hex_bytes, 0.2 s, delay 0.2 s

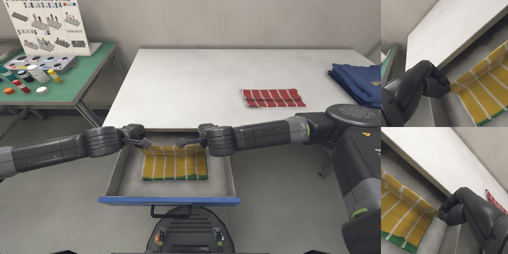R 52 500 285, 0 100 1, -11 -1 99, 0, tips 15 35 125, 21 48 125, 4 49 125, -13 47 122, -28 49 109. L -198 500 284, 0 100 1, -10 1 -99, 0, tips 15 -34 125, 21 -47 125, 4 -48 125, -13 -47 122, -27 -49 109. Base. Head 0 47. Camera 1297, 0 80 59, 100 0 0

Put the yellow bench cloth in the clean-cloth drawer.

81075888A7E57FD7FFFFF8008008008008008008008008008008008008008008008148968898148007FEFFF800800800800800800800800800800800800800800800800800800800800
